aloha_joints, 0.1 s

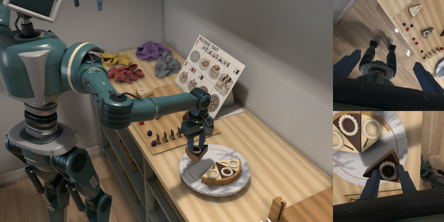R joints 85 133 -98 106 -90 79 -84, 104 -623 148, -1 0 -100, -84 55 1, 37. L joints 150 6 -109 75 -30 98 -117, 352 -18 520, 0 0 -100, 0 -100 0, 110. Torso joints 488. Base. Camera -751 -914 928, 74 36 -57, 43 -90 0
[2.624, 0.096, -1.910, 1.314, -0.523, 1.709, -2.040, 1.00, 1.483, 2.317, -1.705, 1.842, -1.570, 1.372, -1.469, 0.34, 0.488, 0.000, 0.000, 0.000]

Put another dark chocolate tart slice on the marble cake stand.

[2.623, 0.096, -1.909, 1.307, -0.523, 1.713, -2.042, 1.00, 1.483, 2.330, -1.736, 1.752, -1.559, 1.341, -1.571, 0.33, 0.487, 0.000, 0.000, 0.000]
